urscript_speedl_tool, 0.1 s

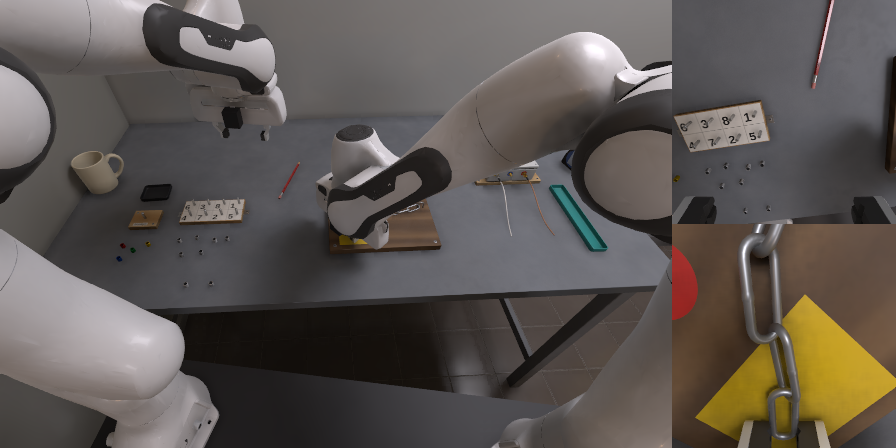R 35 623 539, 0 100 0, 69 0 -72, 15. L -210 433 678, 0 100 0, 99 0 -12, 80. Camera 653, 0 74 67, 100 0 0

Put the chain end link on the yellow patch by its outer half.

speedl(in_tool([0.000, 0.000, 0.000, -0.02, -0.02, -0.02]), a=5) # right
rq_move(148) # right
speedl(in_tool([0.000, 0.000, 0.000, 0.00, 0.00, 0.00]), a=5) # left
rq_move(0) # left
